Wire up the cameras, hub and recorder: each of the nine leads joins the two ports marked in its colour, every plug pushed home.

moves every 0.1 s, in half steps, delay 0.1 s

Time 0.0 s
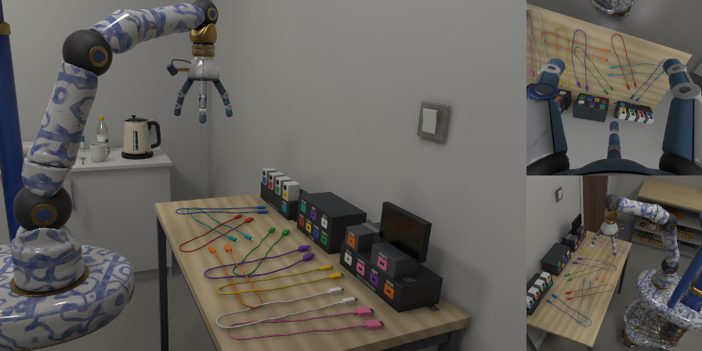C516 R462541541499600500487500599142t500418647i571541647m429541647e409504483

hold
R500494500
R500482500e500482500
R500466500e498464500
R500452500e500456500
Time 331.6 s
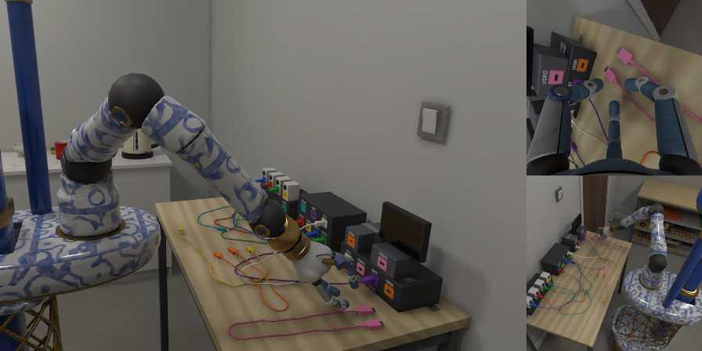C516 R550623458569571515431571485037t500473646i523513647m477513647e447523441

hold
hold
hold
R518504509500504500500
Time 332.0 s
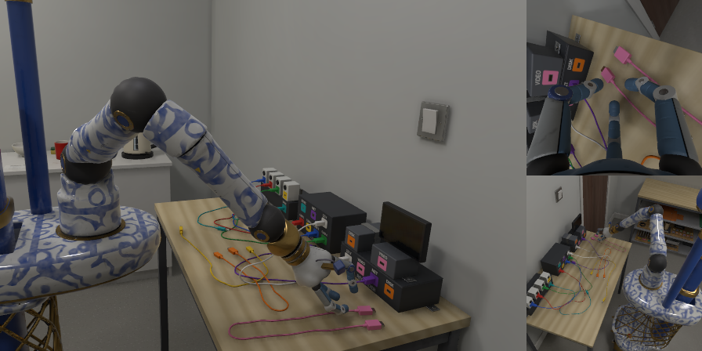C516 R550625459569571515431571485037t500473646i523513647m477513647e447524441

R536510517500508500500
R552518525500510500500
R558522528498512499500
R543526520
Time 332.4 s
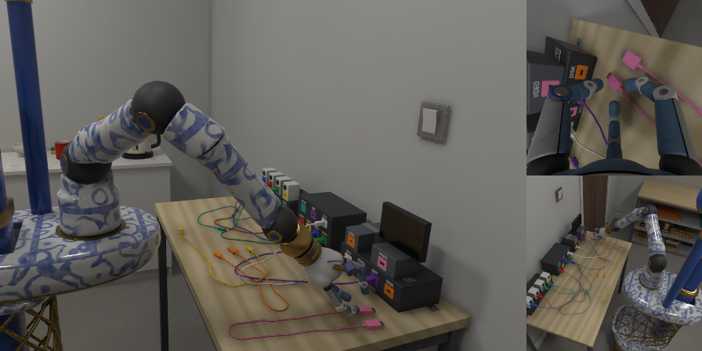C516 R558629463570571511430571489037t500473646i523513647m477513647e455526447

R521526511500504500500
R507520504
R503512499
R500506500
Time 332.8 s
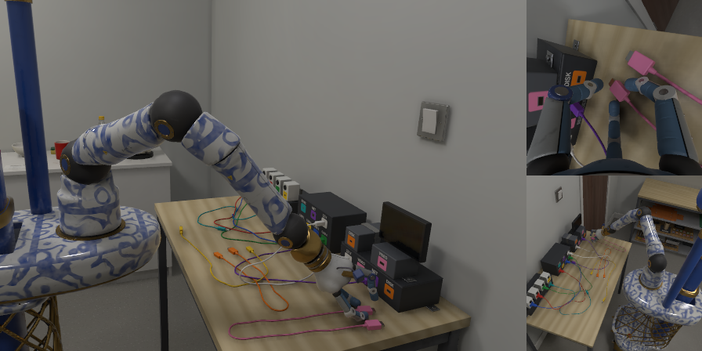C516 R563634465570571509430571491036t500473646i523513647m478512646e462530452

hold
hold
R498506499500502500500i501502500m499503500
R498508499m499503501
R498508499500502500500i501503501m499504501
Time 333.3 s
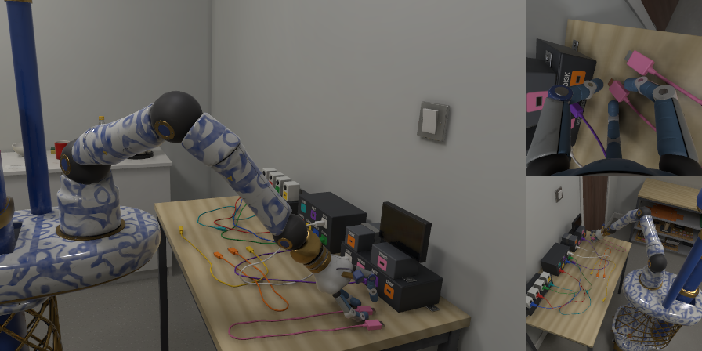C516 R562634464570571509430571492035t500473646i522511646m477511646e462530452

Rt500502500i498502501m501503501
R500508500t500508500i494499501m507500501
Rt500511500i490497501m510498501
R502508501t500512500i490497501m510498501
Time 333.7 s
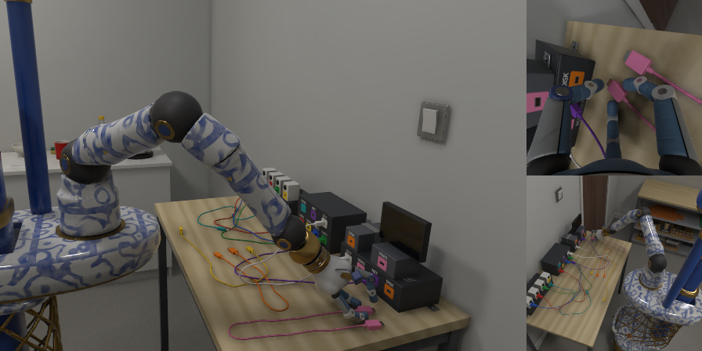C516 R562634464571570508430571493032t500476646i521510646m478509646e462530452

R502508501t500502499i497501499m503502499
Rt500503497i492499496m508499496
Rt500507495i485495491m515496492
Rt500512494i481493489m519494490
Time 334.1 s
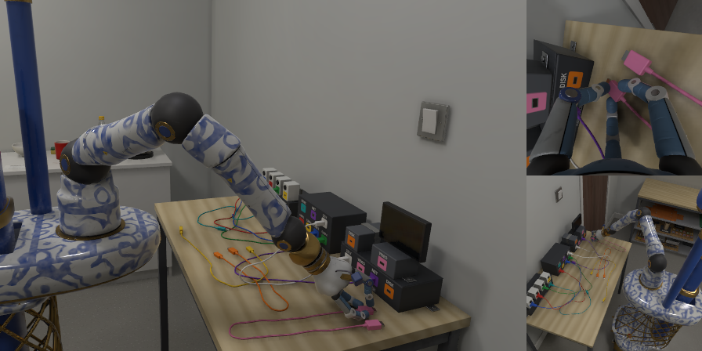C516 R562635464571570508430571493018t500484645i516505646m483505645e462531452

Rt500509495
R499496502
R499490502t500502499
R500476500t500501500
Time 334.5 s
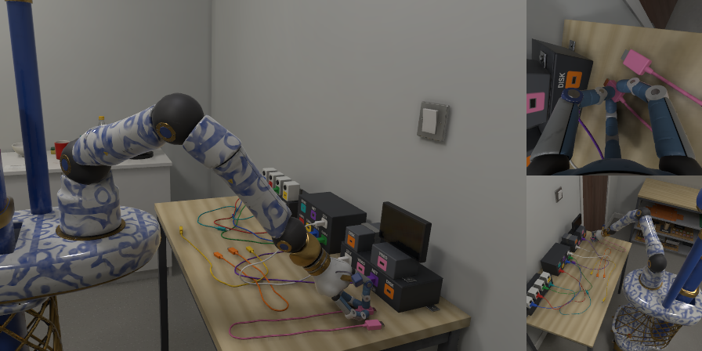C516 R562635464570571508430571492010t500493640i515503644m484503644e462531452

R500464500i481496490m519496490
R500464500
R500470500
R500482500
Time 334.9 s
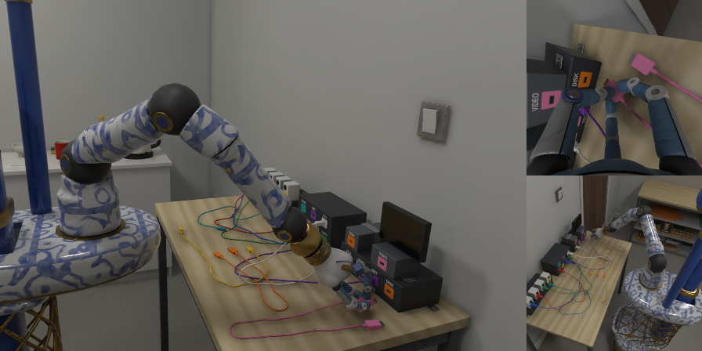C516 R562629464570571508430571492010t500493641i515503644m484503644e460526453

hold
R500498500
hold
hold
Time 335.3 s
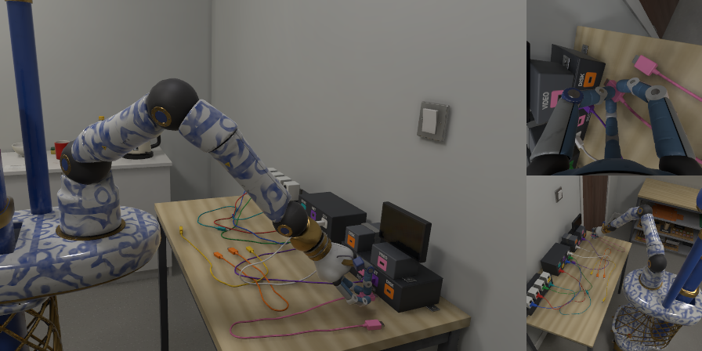C516 R562627464570571508430571492010t500493641i515503644m484503644e460525454

Ri480497490m519497490
R497496505500498500500
R492488516500496500500
R481476533501490498500
R469466556500484496500m520497490
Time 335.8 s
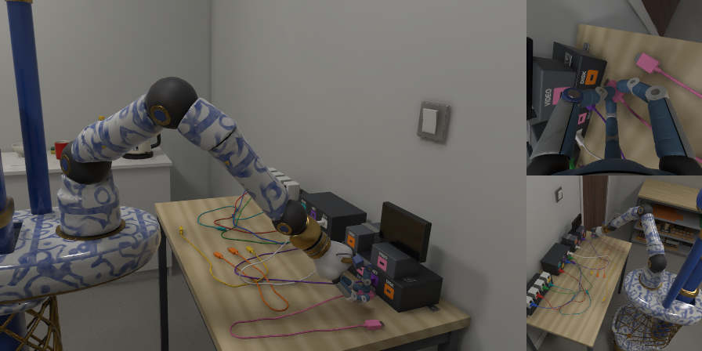C516 R561626466570571509430571491010t500493641i515503644m484503644e459524454

R458472575500480496500t500501500e478470500
R453490590502474496500t500500501e484484496
R464512587502476496500e497506492
R483530572502480496500t500500499e514526494
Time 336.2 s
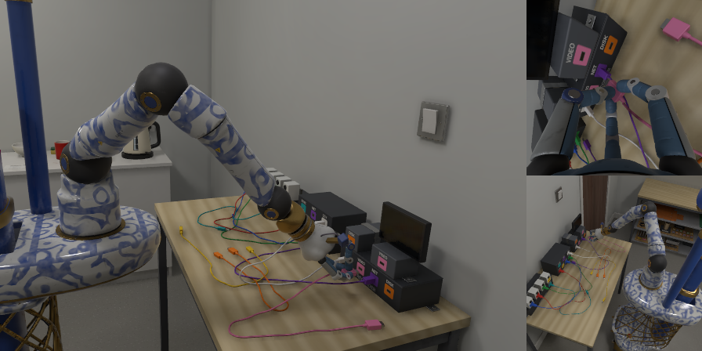C516 R552620484570568521435573480010t500493641i515503645m484503644e455518453

R506534553503486499500t500500499i479497489e527534500
R526530536e532534508
R533522519m520498490
R526514511
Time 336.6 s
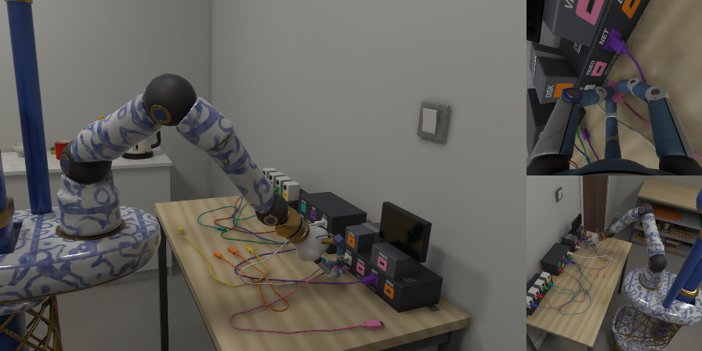C516 R553626494569567528438574476010t500493641i515503644m484503644e459524454

R515506506t500500501
R507500504
hold
Ri479498489
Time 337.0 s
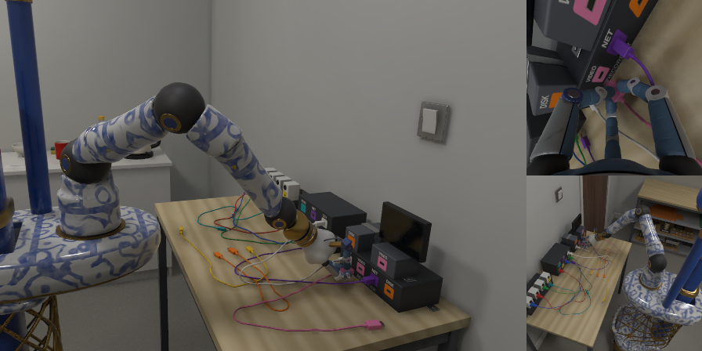C516 R557628496569567528437574476010t500493641i515503644m484503644e462527456

R500500500
Rm521498490
hold
hold
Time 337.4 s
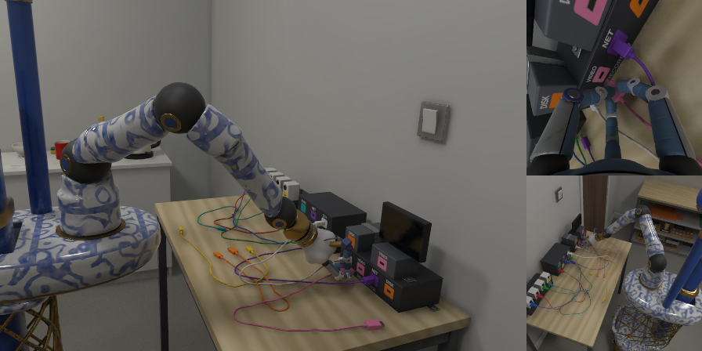C516 R557628496569567528437574476010t500493641i515504644m484503644e462527456

R504498500498498499500m521498489
R510498503497498501500
R513500505499498502500
R513500505499498502500
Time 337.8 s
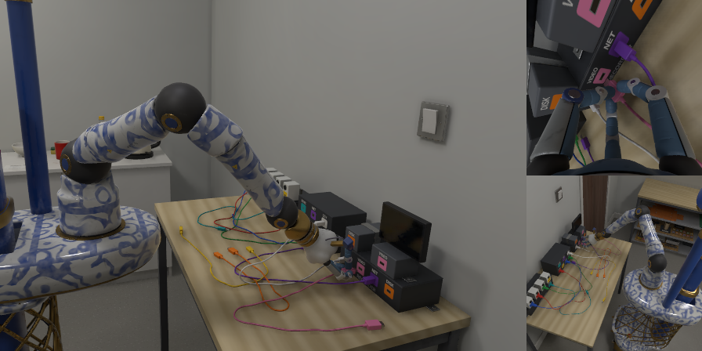C516 R558628496569567528438574475010t500493641i515504645m484504644e463527457

R512498504
R511498506t500499500i478498489
R509500505
R510500503
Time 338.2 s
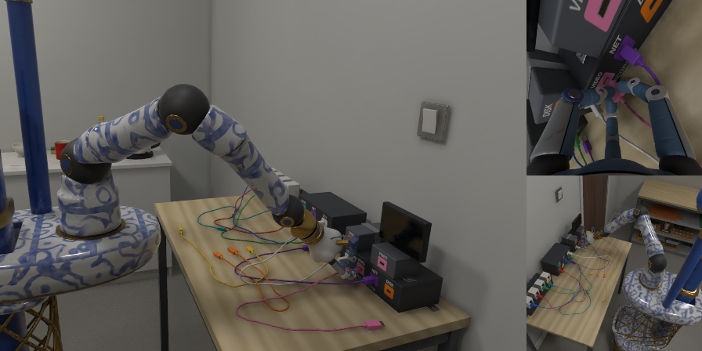C516 R561628497568568528437573474010t500493641i515504645m484504644e464528458

R512498504i479498490m521498490
R512498504t500503498i483494490m518495491
R512500504
hold
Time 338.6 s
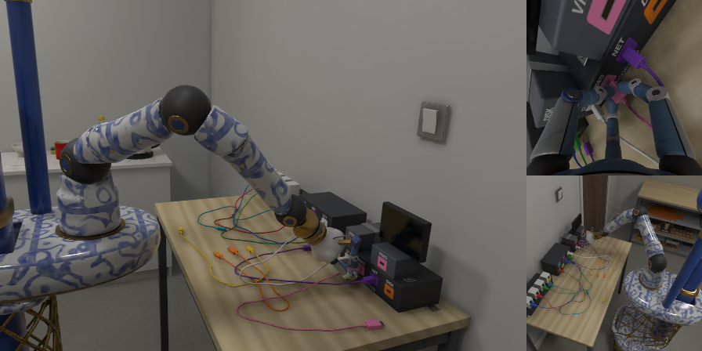C516 R562628498567568528437573474011t500492641i515506645m484505644e465528459

Rt500501500i482494491
hold
R507498504500500500500t500501499i481493490m519493490
R509500505507500504500t500502499i480493489m520493489
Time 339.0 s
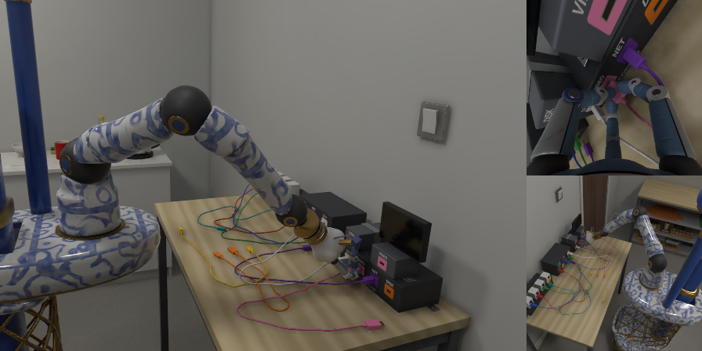C516 R562628498567569528437573474010t500494640i515505644m484505644e465528459

R510500503513500505500
R510500503503500499500
R511500506489500494500
R510500507482500491500
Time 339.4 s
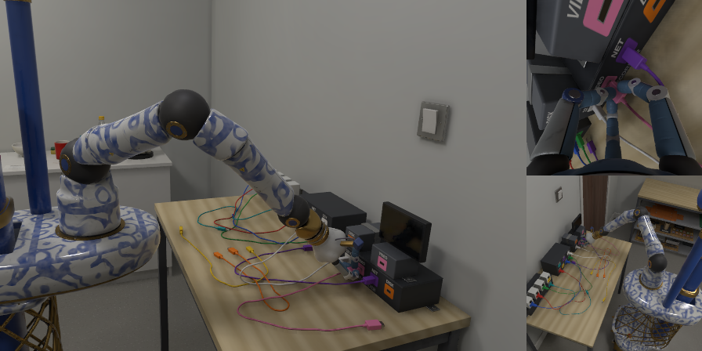C516 R563628498566569530436573476009t500495640i515505644m484505644e465530457

R510498507484500492500
R511500506496500498500
R512500504510500503500
Ri479492489
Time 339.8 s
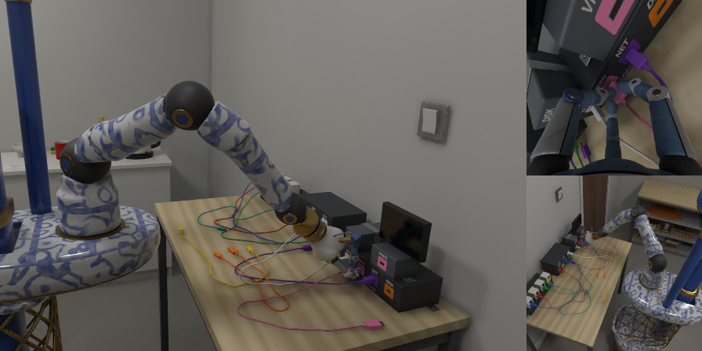C516 R563628498568569526437572471009t500495640i515505644m485505644e466526463

R510500503504500500500
hold
hold
R511502506t500504498i476491486m523492487
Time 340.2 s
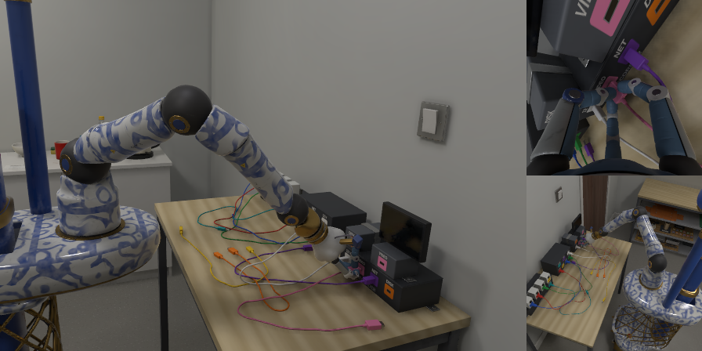C516 R563628498567569528436573474009t500495640i515505644m484505644e465528460

R512502506t500505496i474489484m525490485
R514500507t500506496
R512500506
hold
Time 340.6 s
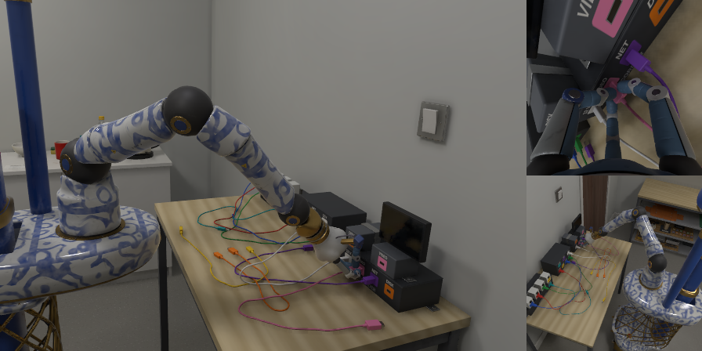C516 R564628498567569528436573474008t500496639i515505644m484505644e466529460

Ri474489483m526491484
hold
hold
R512502506
hold
Rt500504498
Ri473490483
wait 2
R504502505t500502499i486494493m514495493
R499500502t500499500i500499500m501500500
R499498502500500500500i500501500m499501500
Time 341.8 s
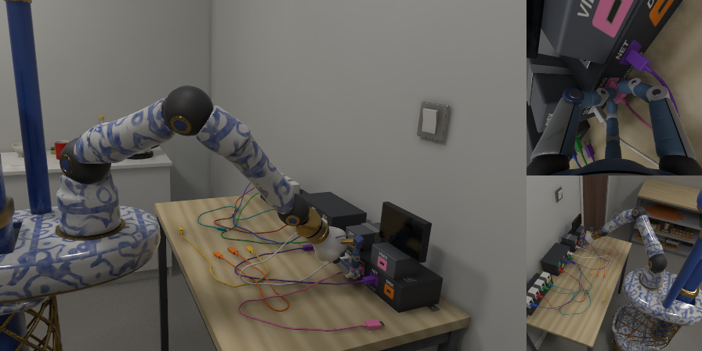C516 R563628498567569528437573474009t500495639i516505644m484505644e466528460

R499498502t500499500i501501500m499501500
Rt500498501i500501500m499501500
R498500499t500497501i501501500m498501500
R496500498t500488504i504505501m494505501
R494498499t500485505i506508501m494506502
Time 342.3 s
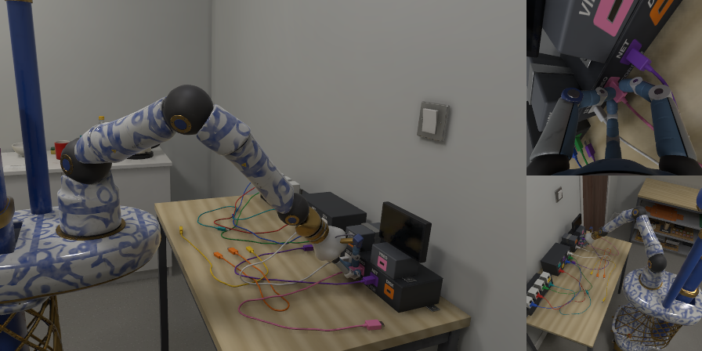C516 R563628498567569528437573474014t500494640i518506645m482506644e466528460

R488494496t500485505i505507501m496506502
R483488493t500490504i502503501
R479476489t500494503i500501501
R474466489
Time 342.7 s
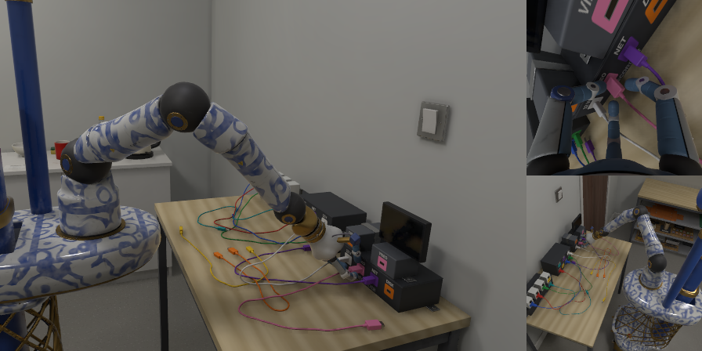C516 R561627498567569528437573474034t500477645i523513646m477512646e464526459

R474466498500492500500t500498500
R474472507499482502500t500499500
R459474517501464503500
R440472525501448503500
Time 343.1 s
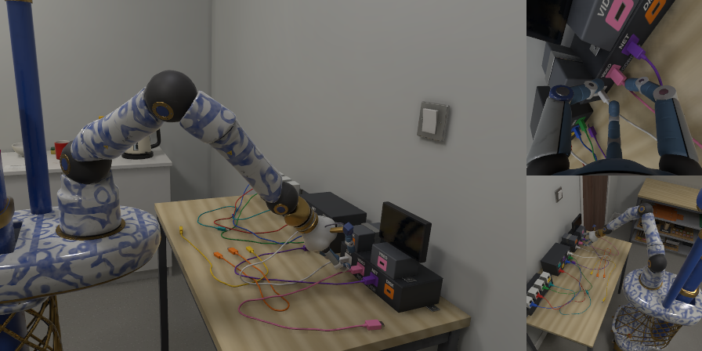C516 R555620497565569531438573470036t500474647i523513647m477513646e458521455

R424480528501436503500e447560402
R419490534501428503500
R417496533501424503500
R413498536502422501500
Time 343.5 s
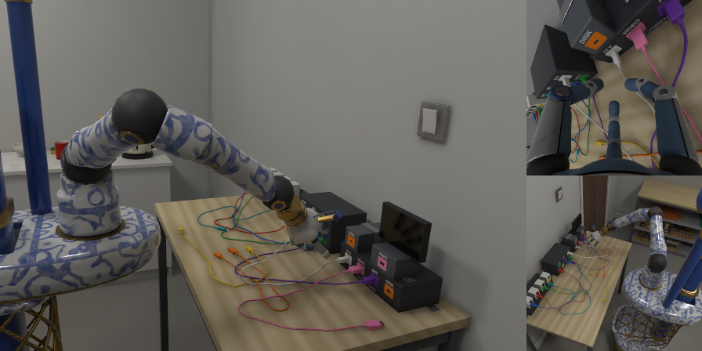C516 R539615504545570556457572445037t500474647i523513647m477513646e448531437

R415500537502424501500e502566474
R414500539501422503500e515552492
R414500539501422503500e529540509
R416504540501424503500e535536516
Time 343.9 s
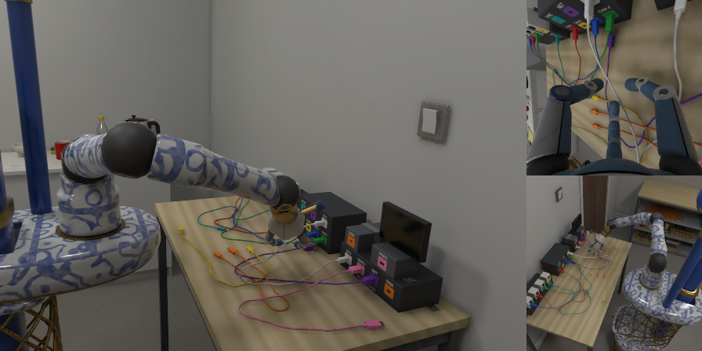C516 R520614511509570571493571430037t500474647i523513647m477513646e447543431

R422514536500432504500
R431524534500438504500
R442536529499448502500
R455542522500458500500
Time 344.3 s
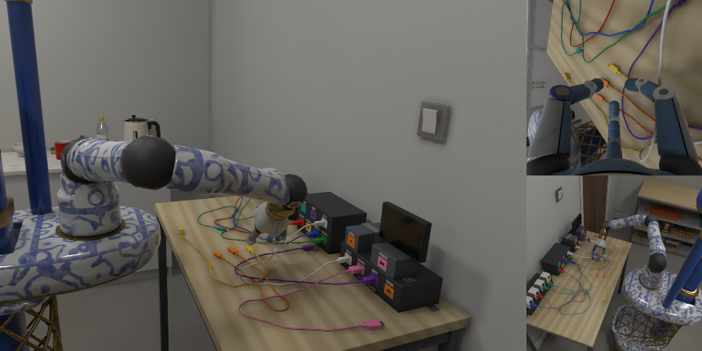C516 R502617519473570565528571435037t500474647i523513647m477513646e454549435

R469536516500472500500e523528517
R481524510499482502500
R489510503
R497504501
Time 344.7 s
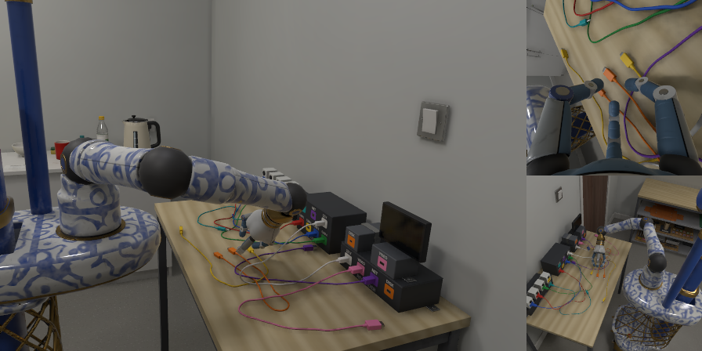C516 R494625522458571557542571443037t500474647i523513647m477513646e460554439

R500500500
hold
R498500504
R488504514
